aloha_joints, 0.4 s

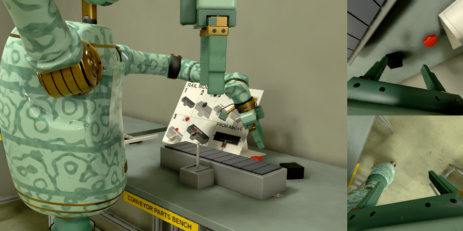R joints 22 130 -11 102 164 -109 37, 322 -498 390, 0 0 -100, 0 -100 0, 110. L joints 89 48 -94 97 -145 81 18, 585 275 119, 45 9 -89, 22 95 20, 82. Torso joints 355. Base. Camera 260 -1065 442, 2 98 -18, 100 -2 2
[1.546, 0.843, -1.646, 1.699, -2.530, 1.418, 0.311, 0.74, 0.380, 2.267, -0.194, 1.776, 2.861, -1.902, 0.647, 1.00, 0.355, 0.000, 0.000, 0.000]

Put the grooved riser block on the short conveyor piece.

[1.398, 0.635, -1.556, 1.463, -2.746, 1.315, 0.830, 0.74, 0.382, 2.267, -0.195, 1.778, 2.862, -1.902, 0.647, 1.00, 0.356, 0.000, 0.000, 0.000]
